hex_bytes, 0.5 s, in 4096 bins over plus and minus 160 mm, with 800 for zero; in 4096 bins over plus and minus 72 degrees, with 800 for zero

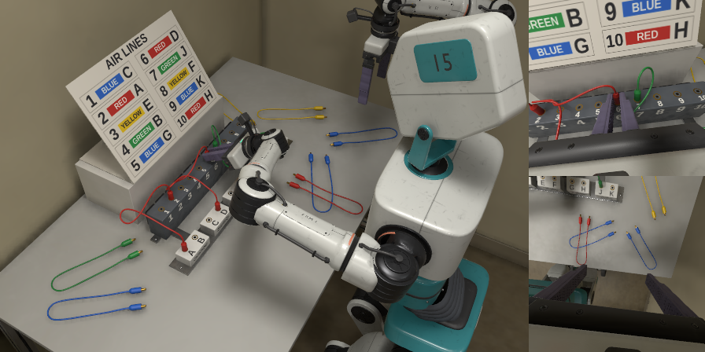R 304 868 1179, 0 100 0, 50 0 87, 128. L -152 1066 1109, -72 56 41, 49 -1 87, 13. Base. Camera 1173, 1 72 69, 100 -1 0

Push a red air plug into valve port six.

8008008008008008000008368027D6800800800FF6800800800
